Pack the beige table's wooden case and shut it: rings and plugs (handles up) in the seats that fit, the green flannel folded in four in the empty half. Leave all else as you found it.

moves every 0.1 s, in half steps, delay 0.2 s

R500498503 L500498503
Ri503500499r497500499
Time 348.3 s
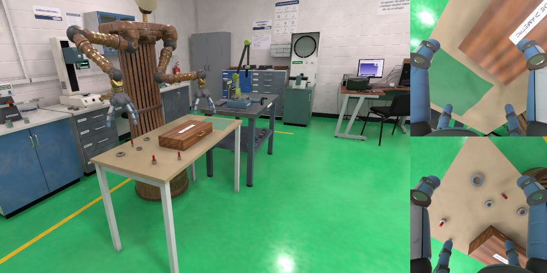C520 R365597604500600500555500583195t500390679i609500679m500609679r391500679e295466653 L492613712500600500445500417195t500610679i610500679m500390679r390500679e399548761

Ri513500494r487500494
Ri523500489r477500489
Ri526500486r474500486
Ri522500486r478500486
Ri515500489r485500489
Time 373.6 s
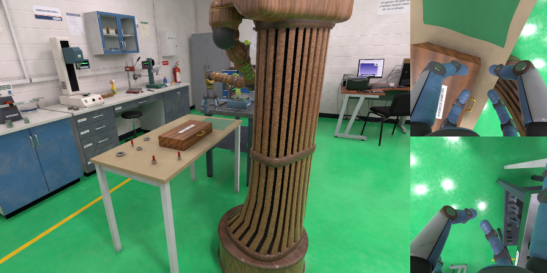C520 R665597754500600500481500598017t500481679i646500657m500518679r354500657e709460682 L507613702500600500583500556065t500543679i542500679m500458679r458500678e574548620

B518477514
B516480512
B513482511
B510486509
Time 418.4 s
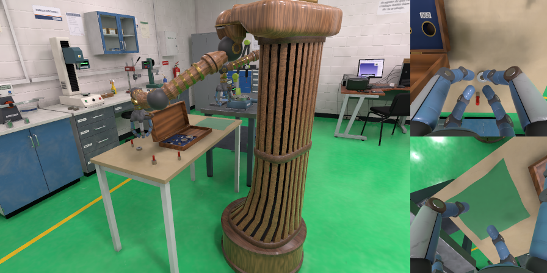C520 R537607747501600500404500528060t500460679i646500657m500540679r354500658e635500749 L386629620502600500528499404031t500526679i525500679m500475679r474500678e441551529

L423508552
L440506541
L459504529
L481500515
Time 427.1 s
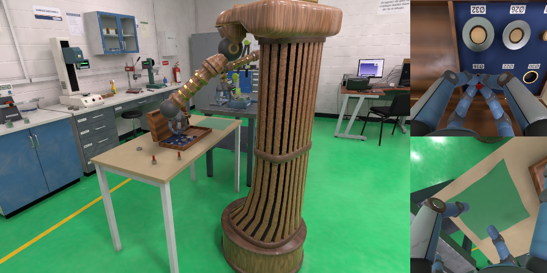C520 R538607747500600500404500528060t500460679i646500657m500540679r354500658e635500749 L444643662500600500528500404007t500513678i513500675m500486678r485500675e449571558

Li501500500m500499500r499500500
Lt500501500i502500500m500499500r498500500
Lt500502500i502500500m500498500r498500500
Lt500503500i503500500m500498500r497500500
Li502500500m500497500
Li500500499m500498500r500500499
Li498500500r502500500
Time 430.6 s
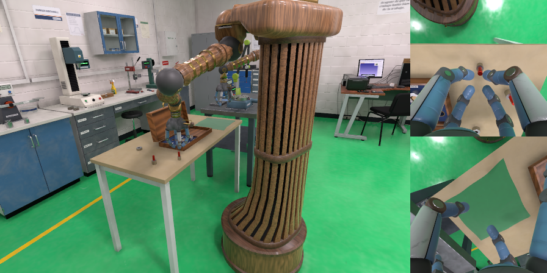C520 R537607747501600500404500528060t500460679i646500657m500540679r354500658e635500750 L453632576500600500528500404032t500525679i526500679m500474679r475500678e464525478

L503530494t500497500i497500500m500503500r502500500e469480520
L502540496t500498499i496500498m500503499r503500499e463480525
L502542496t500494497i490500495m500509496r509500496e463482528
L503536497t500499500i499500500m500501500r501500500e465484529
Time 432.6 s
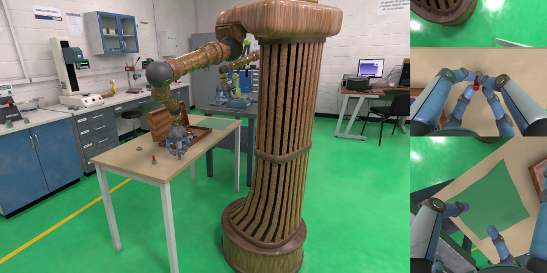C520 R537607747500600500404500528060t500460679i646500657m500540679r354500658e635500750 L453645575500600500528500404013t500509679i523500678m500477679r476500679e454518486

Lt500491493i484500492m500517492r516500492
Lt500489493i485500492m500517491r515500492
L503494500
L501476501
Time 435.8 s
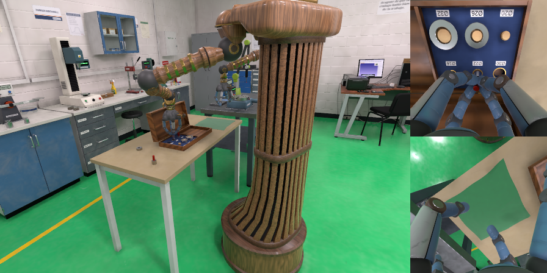C520 R537607747500600500404500528060t500460679i646500657m500540679r354500658e635500749 L436638647500600500528500404008t500507678i513499675m500480678r486500674e427530549

L503512497e499504511
L504516499
L503518500m501516491
L501510499
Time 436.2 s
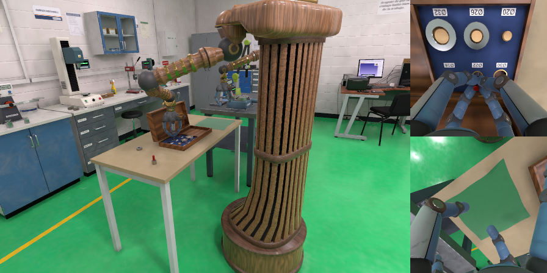C520 R537607747500600500404500528060t500460679i646500657m500540679r354500658e635500749 L436641646500600500528500404008t500507678i513499675m500480678r486500674e427531549

hold
hold
hold
Lt500495497i496500498m501508496r504500498
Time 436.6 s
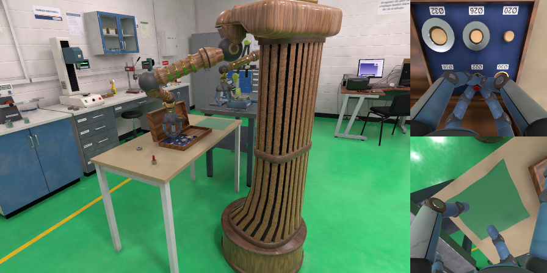C520 R537607747500600500404500528060t500460679i646500657m500540679r354500658e635500749 L436643646500600500528500404008t500507678i513500674m500480677r486500674e427533550

Lt500499500i499500500m500501500r501500500
Lt500501500i501500500m500499500r499500500
Lt500502500i502500500m500498500r498500500
Lt500502499i502500499m500498499r498500499
Lt500503500i503500500m500497500r497500500
Lt500503500i501500500r499500500
Li499500500m500499500r501500500
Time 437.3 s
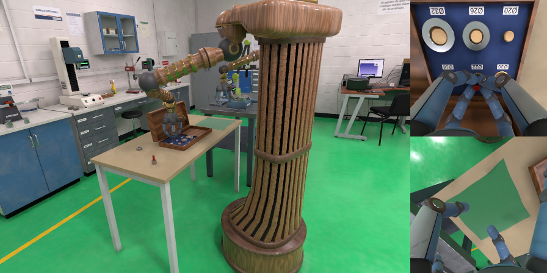C520 R537607747500600500404500528060t500460679i646500657m500540679r354500658e635500749 L436643646500600500528500404013t500510678i515500675m500478678r484500675e427533550

L500488497t500508500i504500501m500496500r496500501
L499466493t500517501i513500503m500490501r487500503
L491460473t500521500i520500503m500484501r480500503
L479474438t500519501i519500503m500484501r480500503e501472448
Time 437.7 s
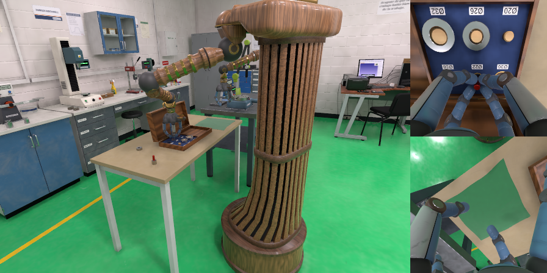C520 R537607747500600500404500528060t500460679i646500657m500540679r354500658e635500749 L436642646500600500528500404019t500514678i517500675m500475678r483500675e427532549

L470488414t500511500m500491500r488500501e506472429
L466494406i505500501m500497500r496500501
L463498403m500502500
L462500405
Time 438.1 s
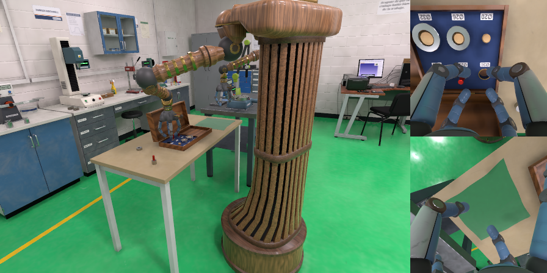C520 R537607747500600500404500528060t500460679i646500657m500540679r354500658e635500750 L431636635500600500528500404059t500537679i537500678m500459679r462500678e428526537

L452500414e517476441
L437500428
L423500454
L410502487
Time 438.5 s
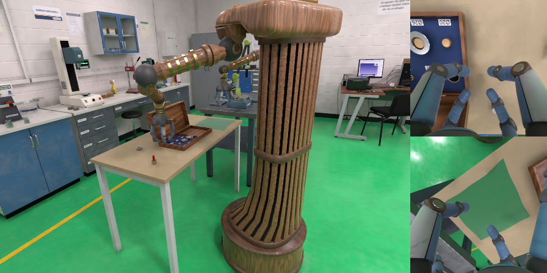C520 R537607747500600500404500528060t500460679i646500657m500540679r354500658e635500749 L422636614500600501528501404058t500539679i538500679m500461679r462500679e432521519

L407502517
L409502537e474506567
L413500544e472504577
L416500544
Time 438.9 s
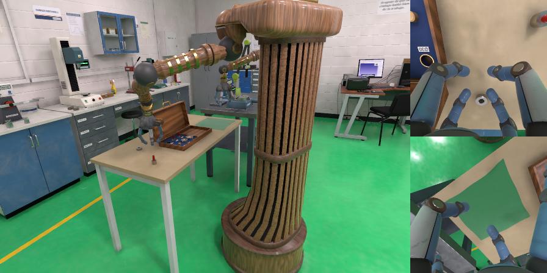C520 R537607747500600500404500528060t500460679i646500657m500540679r354500658e635500749 L402637610501600501528500404058t500539679i538500679m500461679r462500679e432521520

L430500536
L449500527
L469498517
hold
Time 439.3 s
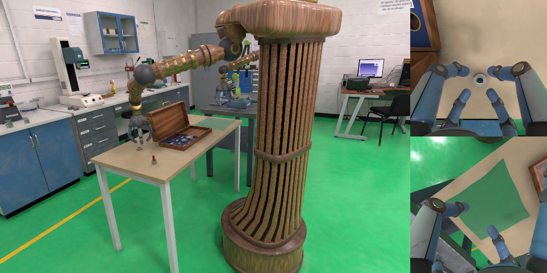C520 R537607747501600500404500528060t500460679i646500657m500540679r354500658e635500750 L383638619501600500528500404058t500539679i538500679m500461679r462500679e427523535

hold
hold
hold
L501498499
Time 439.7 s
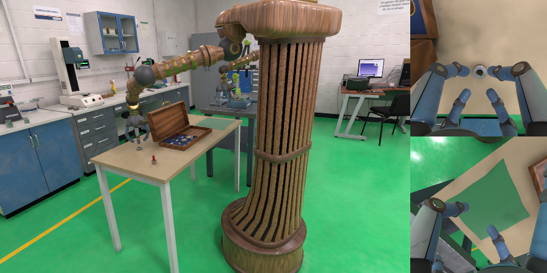C520 R537607747501600500404500528060t500460679i646500657m500540679r354500658e635500749 L379638621501600500528500404058t500539679i538500679m500461679r462500679e427524538

L501500499
L500516500
L497532500t500498500i498500500m500502500r503500500e500520524
L499544499t500498499i497500499m500503499r503500499e500528530
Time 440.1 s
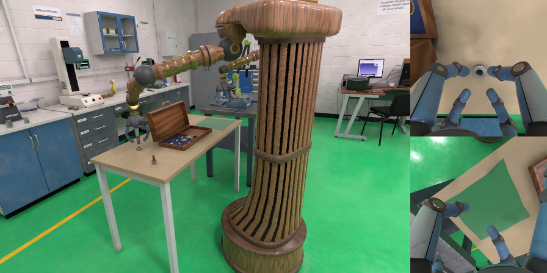C520 R537607747501600500404500528060t500460679i646500657m500540679r354500658e635500749 L379639621500600500528500404058t500539679i538500679m500461679r462500679e427524538

L500548500t500494498i491500497m500508497r509500497e504532526
L501542499t500499500i499500500m501500500r501500500
L501530499t500497499i495500498m500505498r506500498
L503514500t500501502i503500502m500498502r497500502
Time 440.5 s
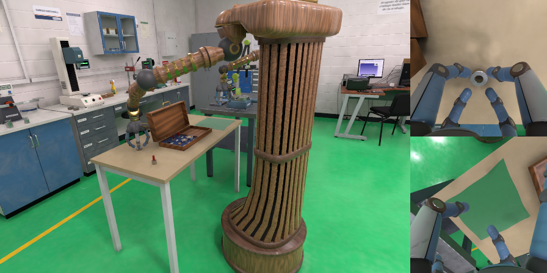C520 R537607747501600500404500528060t500460679i646500657m500540679r354500658e635500749 L378649621501600500528500404049t500535677i533500677m500466677r467500677e428529542

Lt500499500i498500500m500502500r502500500
Lt500495498i492500497m500507497r507500497
Lt500498500i499500501m500500501r501500501
Lt500498501i499500502m500501502r501500502
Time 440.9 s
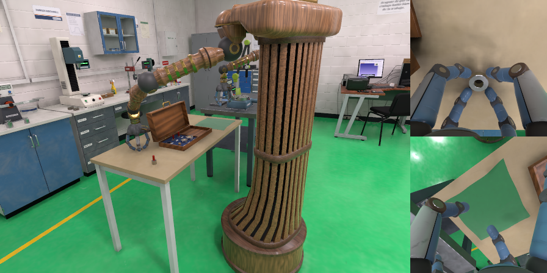C520 R537607747500600500404500528060t500460679i646500657m500540679r354500658e635500749 L378653621500600500528500404049t500534678i533500678m500466678r468500678e428532543

Lt500499502i505500502r496500502
L503498500t500497501m500503501
Lt500495500m500505500r497500500
Lt500497500m500505500
Lt500501500m500502500
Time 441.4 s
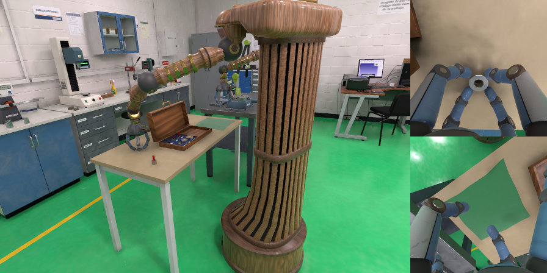C520 R537607747501600500404500528060t500460679i646500657m500540679r354500658e635500749 L378653621500600500528500404042t500530679i534500679m500469679r467500679e428532543

Lt500495498i493500498m500507497r507500498
Lt500490495i486500494m500513493r514500494
Lt500486493i482500492m500518490r518500491
L501494499i487500494m500517491r514500494
L503474497t500488494r512500494
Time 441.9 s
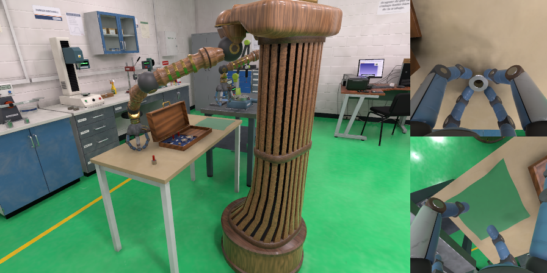C520 R537607747501600500404500528060t500460679i646500657m500540679r354500658e635500749 L378653621500600500528500404037t500528679i529500677m500471679r471500677e428532543

L512452495i489501495r512500495
L536444483e496464466
L564446469e501460445
L582456463e507468439
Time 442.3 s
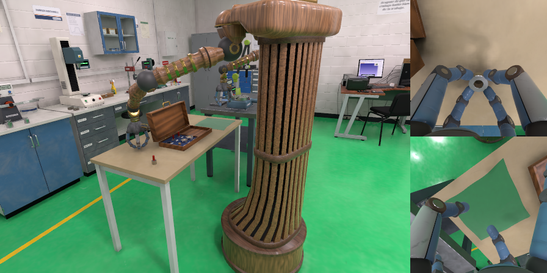C520 R537607747501600500404500528060t500460679i646500657m500540679r354500658e635500749 L378648621500600500528500404036t500528678i528499677m500472678r472500677e428529541

L591466460e513476440
L596472466e514480447
L600476476e512484459
L602480491
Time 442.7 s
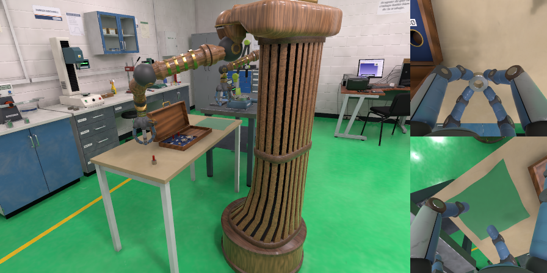C520 R537607747500600500404500528060t500460679i646500657m500540679r354500658e635500749 L395638613499600500528501404036t500528678i528500677m500472678r472500677e430521525

L605484505
L604490519
L602494529e495516521
L600496536e490518534
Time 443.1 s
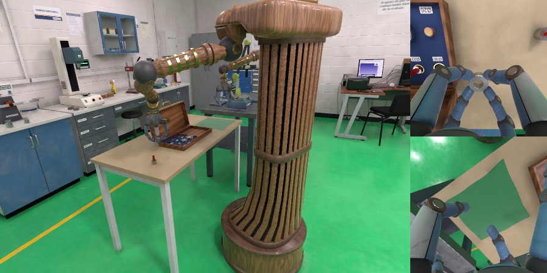C520 R537607747500600500404500528060t500460679i646500657m500540679r354500658e635500749 L417634611499600501528501404036t500528678i528500677m500472678r472500677e433519517

L596498537e490522539
L589508535
L578518529
L549530518
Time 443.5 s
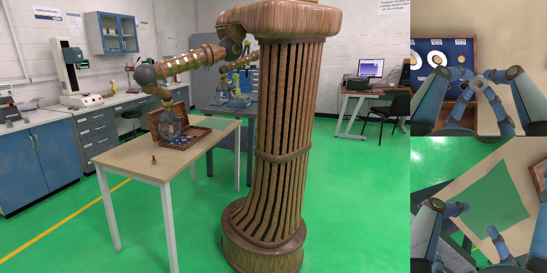C520 R537607747501600500404500528060t500460679i646500657m500540679r354500658e635500749 L439634618500600500528500404036t500528678i528500677m500472678r472500677e431522522

L520534507
L506522500
hold
hold
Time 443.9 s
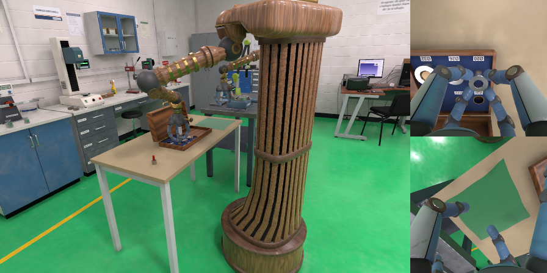C520 R537607747500600500404500528060t500460679i646500657m500540679r354500658e635500750 L450640623500600500528500404036t500528678i528500677m500472678r472500677e432530528

hold
L500500500
L497502500
L499506499
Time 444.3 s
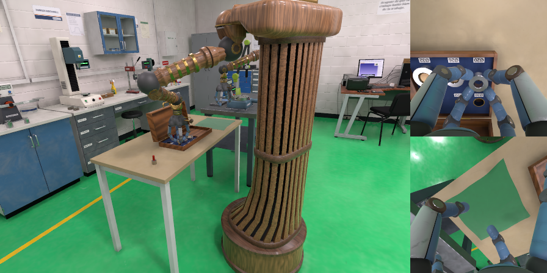C520 R537607747500600500404500528060t500460679i646500657m500540679r354500658e635500749 L450641623500600500528500404036t500528678i528500677m500472678r472500677e432531528

L501508499
L501508499
L503508500
L503508500
